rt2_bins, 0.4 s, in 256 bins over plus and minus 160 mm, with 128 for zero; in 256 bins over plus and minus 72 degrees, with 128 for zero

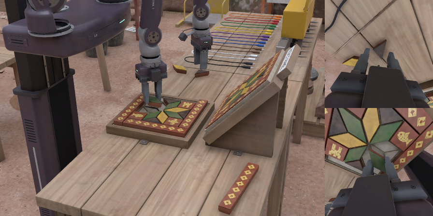R 277 18 72, 0 0 -100, -70 -71 0, 33. L 314 419 52, 0 0 -100, 69 -73 0, 49. Base. Camera 847 -1184 711, -36 81 -45, 92 39 -3

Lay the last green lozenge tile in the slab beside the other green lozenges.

0 128 129 110 128 128 128 193 128 129 113 128 128 129 123 128 128 128
